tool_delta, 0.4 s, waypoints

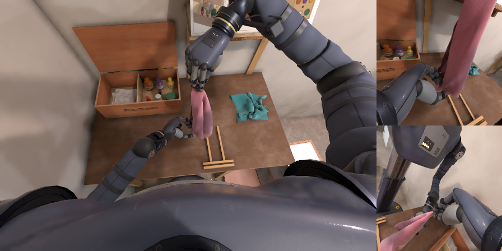R 31 350 280, -20 96 -20, -64 -28 -71, 0, tips 15 37 125, 24 49 125, 7 49 126, -10 43 56, -22 42 51. L 8 606 249, 74 67 3, 4 0 -100, 24, tips 15 -27 124, 24 -66 125, 6 -66 125, -10 -40 66, -22 -39 60. Base. Head -6 66. Camera 783, 0 91 41, 100 0 0

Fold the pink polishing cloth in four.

R500500500t501513496i499496498m499494497r500500500l501499501 L502500504496500504499t500500500i500500500m500500500r500500500l500500501 B500500500 E500499
